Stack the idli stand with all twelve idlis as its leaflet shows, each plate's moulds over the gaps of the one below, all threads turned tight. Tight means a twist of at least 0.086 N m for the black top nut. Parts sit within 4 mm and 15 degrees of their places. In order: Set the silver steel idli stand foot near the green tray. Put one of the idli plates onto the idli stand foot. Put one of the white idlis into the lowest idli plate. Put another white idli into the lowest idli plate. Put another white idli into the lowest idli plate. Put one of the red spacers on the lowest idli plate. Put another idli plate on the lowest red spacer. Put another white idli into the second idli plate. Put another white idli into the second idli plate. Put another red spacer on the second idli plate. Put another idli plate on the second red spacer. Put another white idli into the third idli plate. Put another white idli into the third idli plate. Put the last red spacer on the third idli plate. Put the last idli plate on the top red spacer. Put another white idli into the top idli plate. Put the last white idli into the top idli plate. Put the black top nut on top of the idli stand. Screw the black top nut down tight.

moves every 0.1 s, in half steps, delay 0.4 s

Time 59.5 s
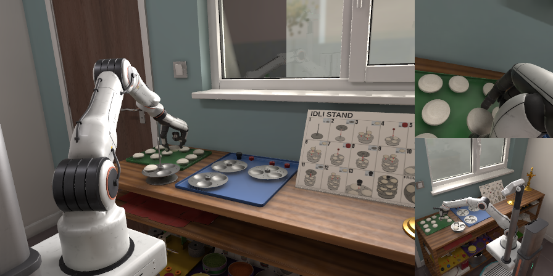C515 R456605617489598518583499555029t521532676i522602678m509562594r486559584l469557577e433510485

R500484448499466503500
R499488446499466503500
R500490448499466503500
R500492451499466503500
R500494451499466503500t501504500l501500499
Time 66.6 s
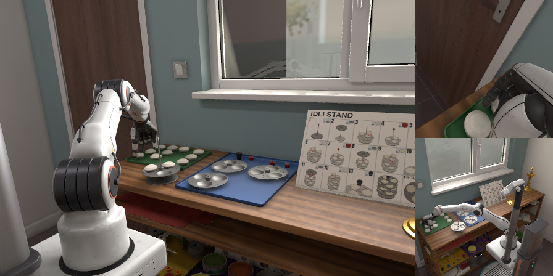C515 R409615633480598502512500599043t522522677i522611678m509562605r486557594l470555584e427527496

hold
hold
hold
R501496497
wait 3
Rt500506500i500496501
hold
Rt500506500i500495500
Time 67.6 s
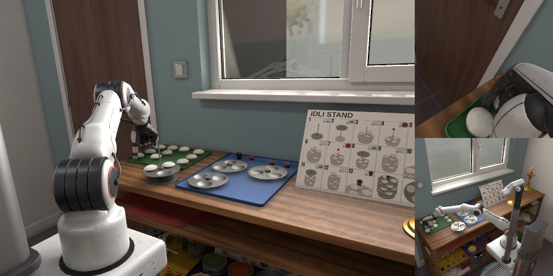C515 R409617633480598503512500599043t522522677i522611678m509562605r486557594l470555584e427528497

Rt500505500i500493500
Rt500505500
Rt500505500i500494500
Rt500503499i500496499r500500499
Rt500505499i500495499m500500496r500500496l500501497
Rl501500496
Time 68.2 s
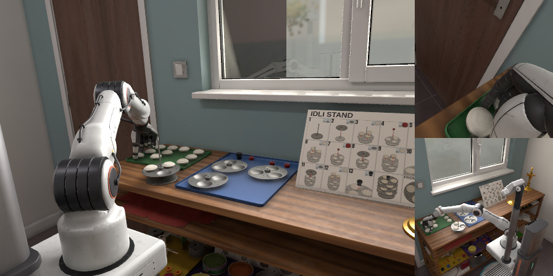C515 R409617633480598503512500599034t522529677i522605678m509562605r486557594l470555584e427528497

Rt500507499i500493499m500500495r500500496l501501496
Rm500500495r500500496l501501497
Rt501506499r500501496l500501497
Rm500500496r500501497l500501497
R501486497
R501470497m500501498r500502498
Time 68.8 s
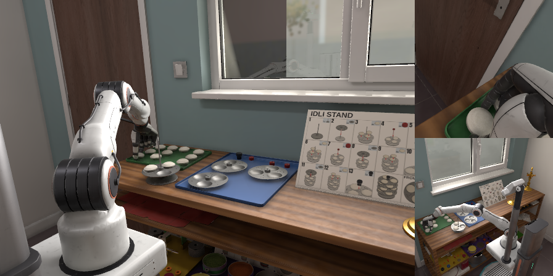C515 R409617633480598503512500599030t521531677i521602678m509562600r486557589l470556580e427528497

R517456485
R545452462500502500500
R568454446498506501500
R578458437498508501500
R578468432498506501500
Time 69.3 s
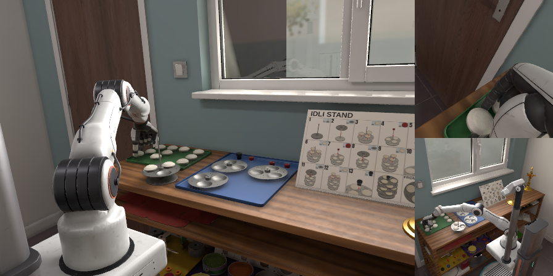C515 R409614632480598503512500599029t522532676i521601678m509563595r486559585l470558577e427527496

R580472431498506501500
R577474431497510499500
R576474426497514499500
R574474423497520499500
R573476421497528499500t499505499i501495499r499500499
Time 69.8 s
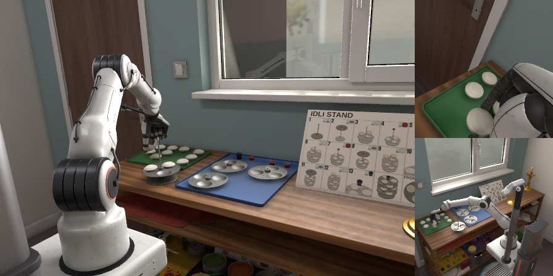C515 R428603618479598505518499598029t522532676i521600678m509563594r486559584l470558576e433509484

R569478419497532499500
R567480415497532499500
R565480415496532498500
R561482412496534498500
R554484409496532498500
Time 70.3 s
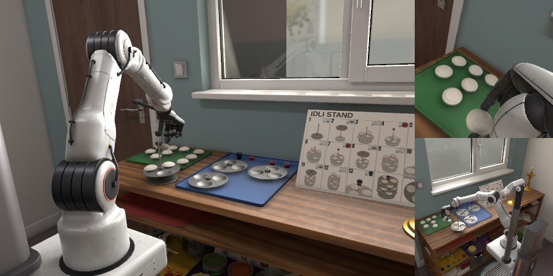C515 R448597598480598509537499593027t521533676i521600678m509563594r486559584l470558576e438494468

R548488404496532498500
R527496403496530498500
R495506402497528499500t501505500
R462516413497526499500
R437526429496526498500
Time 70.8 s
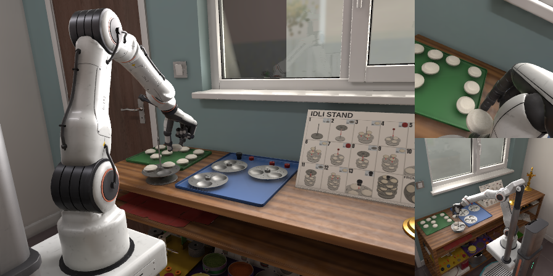C515 R464592575483597515563499577027t521533676i521599678m509563594r486559584l469558576e437484448

R434530451496522498500
R453526470497516499500
R474518485
R491510494498502501500
R499502498498500501500
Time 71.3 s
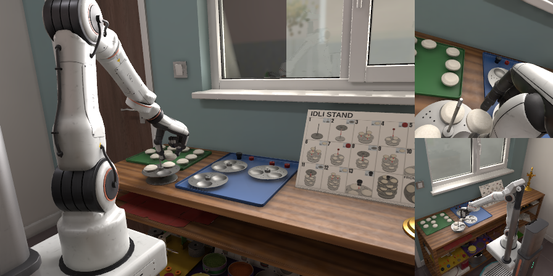C515 R457596552488598518581499559027t521533677i521599678m509563594r486559584l469558576e431479431

hold
R499498498498500501500
hold
hold
R502506499
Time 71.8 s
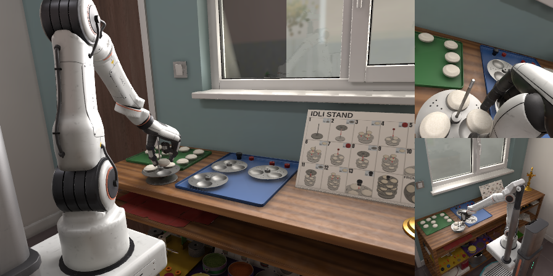C515 R452599550489598518584500554027t521533677i521599678m509563594r486559584l469558576e430478430

R499516498
R499528498
R497532499
R499528498
R501520497
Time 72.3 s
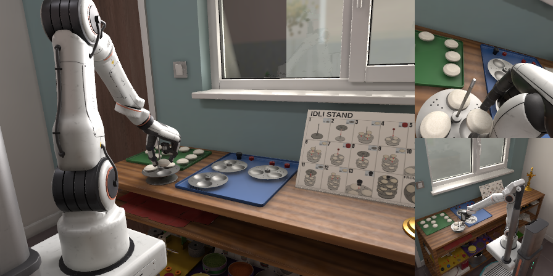C515 R452599550488598517584500554027t521533677i521599678m509563594r486559584l469558576e430479431

hold
R501502497
hold
hold
hold
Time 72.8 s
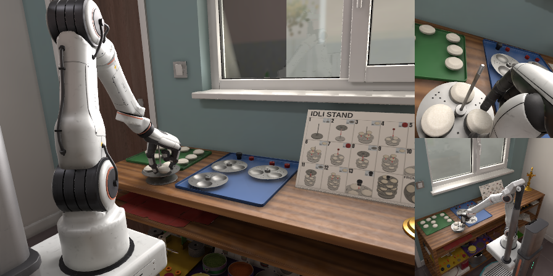C515 R451607550488598517584501554026t521533677i521599678m509563594r486559584l469558576e430479436

Rt501503500i500497500
Rt500501500i500499500
Rt500499500i500501500
Rt500499500i500501500
Rt500498500i500502500
Rt500497500i500502500
Rt500494500i500505500m500500502r500500502l500500501
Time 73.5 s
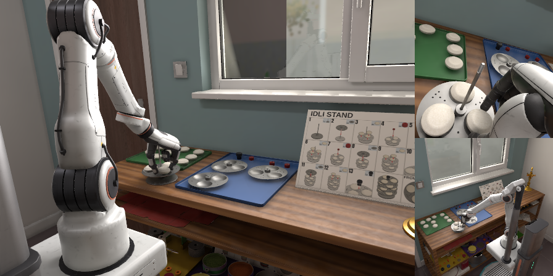C515 R451608550488598517584500554027t521533677i521600678m509563594r486559584l469558576e430480436

Rt500491500i500508500m500499506r500498504l500499502
Ri500507500m500499508r500499507
Rm500499507r500499507l500500502
Rm499500504r500500503l501500502
Rm499500503r500500503l501500502
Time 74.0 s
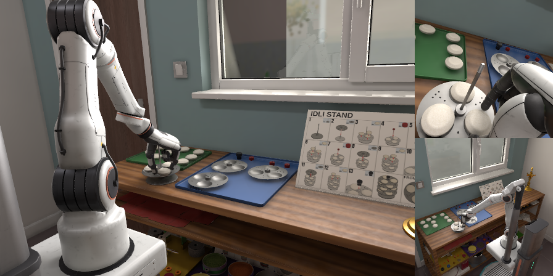C515 R451607550488598517584500554033t521529677i521604678m509563595r486559584l469558576e430480436

R502496499l500500502
R502484499m500500501l500500502
R503468498500502500500l500500502
R522458501500510500500l501500502
R543456504500520500500
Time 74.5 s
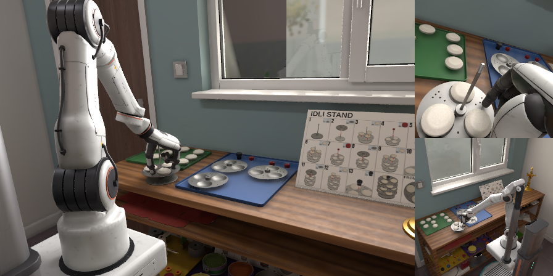C515 R451607550488598517584500554043t521522677i521611678m508562605r486557593l469557580e430480436

R555464505500526500500l501499501
R555472505500530500500l500499501
R544482506500524500500
R528488504499516498500l500499501
R514494500
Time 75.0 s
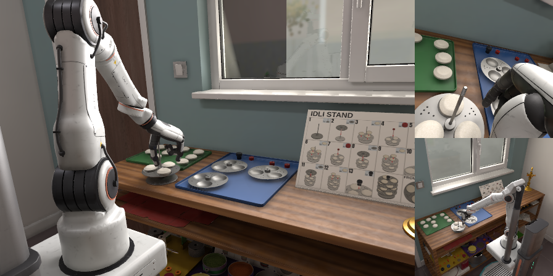C515 R456599550490598518588500548043t521522677i521611678m509562605r486557594l469557583e430479433

hold
Rl501500500
hold
R501498497
hold
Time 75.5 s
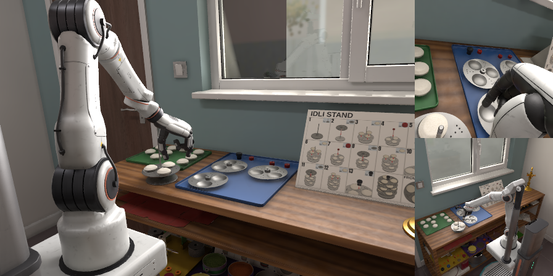C515 R466595552493598520595501531043t521522677i521611678m509562605r486557594l469555584e431479436

Rt500499500i500502500
Rt500491501i500511501
Rt500478501i500519501
Rt501475501i500530499
Rt501476498i501526497
Rt500483497
hold
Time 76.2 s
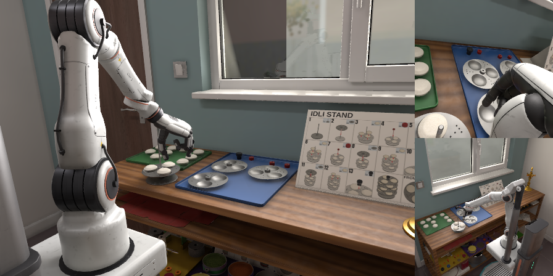C515 R466595552494598519595500531047t521519677i521615679m509562605r486557594l470555584e431479436

Ri500503499
hold
R504498500t500506502i499494501
R509498499501502502500t500512501i499488501
R517498501503504501500t500516501i500489500
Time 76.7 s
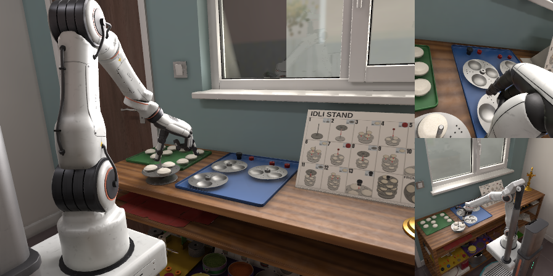C515 R466595552494598519595500531097t521485675i522645677m509562605r486557594l470555584e431479436

R528498504502504499500t500511500i500493499
R539500506502506499500t500510500i500493499
R549500507503508501500t500512500i500489500
R554498507503510501500t500512500i500489500
R556498507503510501500t500510500i500488500
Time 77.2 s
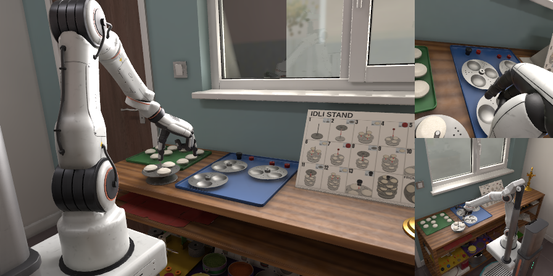C515 R468595552493598520596500529079t522497677i521633679m509562605r486557594l470555584e432480436

R557500509503510501500t500509499i500488494
R559502508504510500500t500509495i500488488
R559502508503510498500t500510489i502488480
R557502509503510498500t501509483i502490485
R556502510503510498500t500504491i502491492
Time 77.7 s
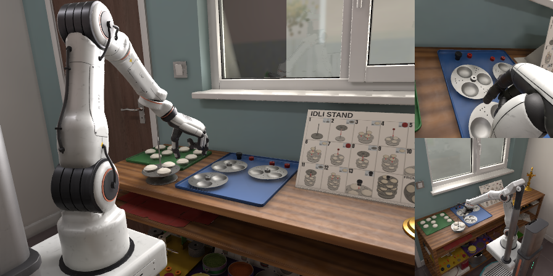C515 R481595555494597522597501522055t522514677i521618678m509562605r486557594l470555584e435481441

R556504507503510498500t501504490i501497498
R556504507504510500500t501505494i500497500
R556504507504512500500i500498500
R559504508503512498500t501503498
R557504509503510498500t500502499
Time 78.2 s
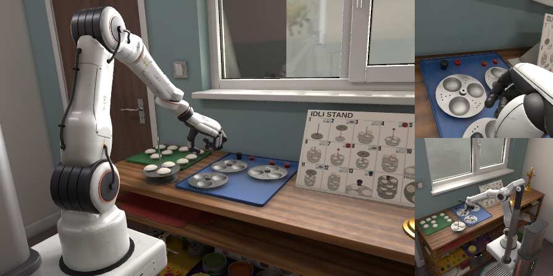C515 R496596558496597525599501514030t523529662i523599657m509562605r486557594l470555584e439483447

R556506507503510498500t500503500
R555508508503510498500i500498499
R555508508503510498500t501504499i501496499m500500498r500500498l500500499
R556508507504510500500t500501500i500499500m500501500r500499500l501500500
R556508507504510500500t501502500i500501500m500500501r500500501l500500501
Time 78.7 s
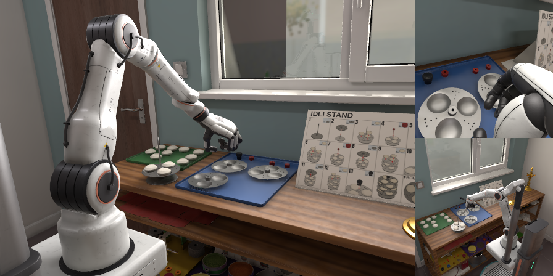C515 R513598561498596528600501504023t524534655i524595657m509562605r486557594l470555584e445487454

R556510507503510498500t500501500r500500501l500500501
R555510508503510498500
R555510508503510498500
R556512510503510498500
R555514508503510498500
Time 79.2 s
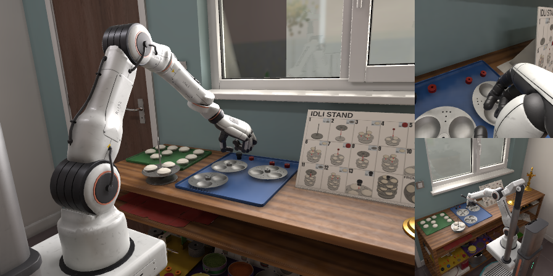C515 R529601564501595530600501495019t524538655i524594656m509562605r486557594l470555584e452492460

R555512508503510498500
R555512508503510498500
R553514509503510498500
R555516508503510498500
R555516508503510498500
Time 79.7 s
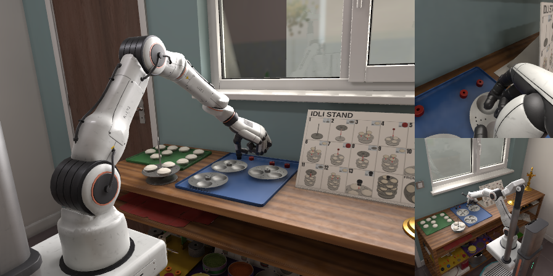C515 R543605567504595532599501487018t524539654i524595656m509561605r486557594l470555585e460499467

R553516509503510498500
R552516508503510498500
R552516508503510498500
R547516508503510498500
R539514506503508498500
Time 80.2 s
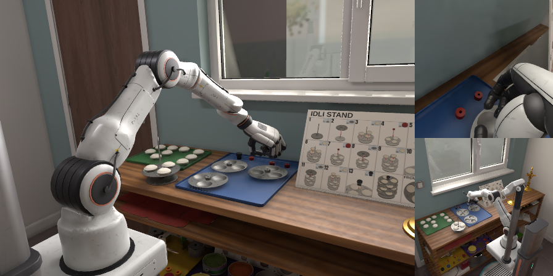C515 R560610570507594534597501477018t524539654i524595656m509561605r486557594l470555585e468509473

R530508503502506496500
R518502503
R508502502502502499500
hold
hold
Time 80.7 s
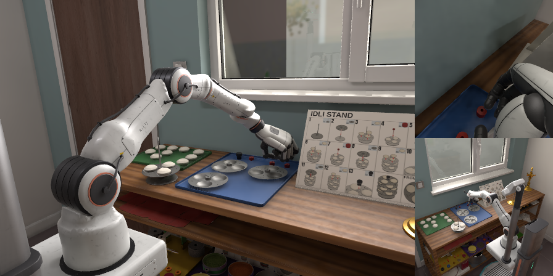C515 R573615572511593535595501468018t524539654i524595656m509561605r486557594l470555585e475521478

hold
hold
hold
hold
R498498497
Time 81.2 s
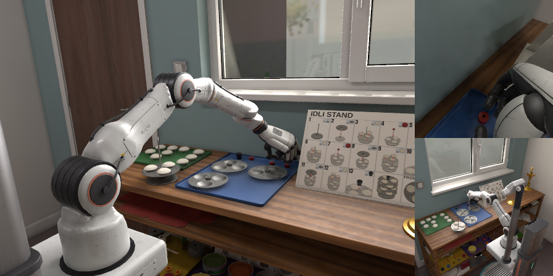C515 R576616573512593536594500467018t524539654i524595656m509561605r486557594l470555585e476523478

hold
R499498498
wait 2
R513504494500496500500
R525510491500492500500
R522520491500492500500
R513524494
R505522497
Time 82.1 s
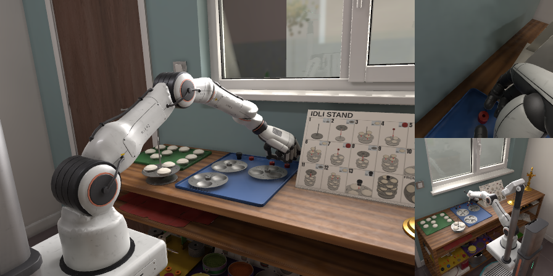C515 R576616573512593536594500467018t524539654i524595656m509561605r486557594l470555585e476523478

R501518497
R499510498
hold
hold
hold
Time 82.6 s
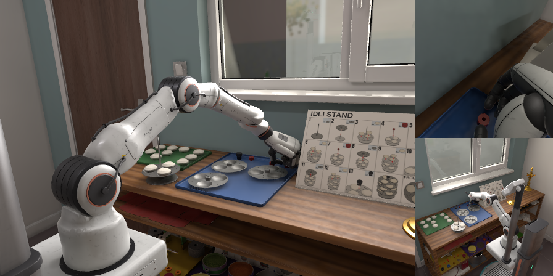C515 R580622572510593536596500471018t524539654i524595656m509561605r486557594l470555585e479526478

Rt500505500i500496500
hold
Ri500495500
Ri500495500
Rt500501500
Rt500502500i500495500
Rt500503500i500495500
